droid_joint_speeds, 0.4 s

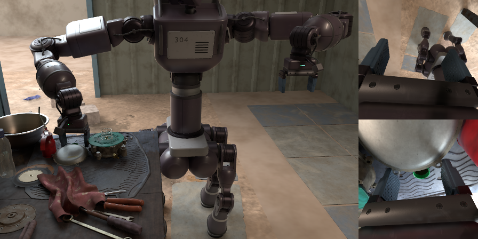R joints 22 81 -23 111 73 -75 36, 507 -456 781, -4 0 -100, -8 -100 0, 74. L joints 66 90 -42 123 93 -89 51, 553 337 986, 0 0 -100, 0 -100 0, 94. Torso joints 159. Camera 1677 -164 1341, -92 7 -38, 8 100 0

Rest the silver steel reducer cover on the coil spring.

[-0.03, 0.02, 0.00, -0.02, 0.01, 0.04, -0.16, 0.31, 0.00, 0.00, 0.00, 0.00, 0.00, 0.00, 0.00, 0.00, 0.000]
